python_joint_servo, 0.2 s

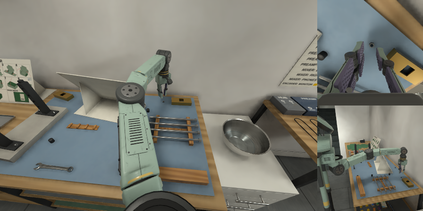R joints -24 100 94 47 80 94 124, 906 -3 82, -1 -1 -100, 54 -84 0, 24. Torso joints 600. Base. Camera 241 3 558, 75 3 -66, 3 -100 0
arm.servo_j([-0.411, 1.741, 1.638, 0.820, 1.391, 1.645, 2.164])
arm.gripper.move(0.024)
torso.move(0.600)
base.move(0.000, 0.000, 0.000)

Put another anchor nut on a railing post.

arm.servo_j([-0.404, 1.739, 1.642, 0.801, 1.401, 1.636, 2.178])
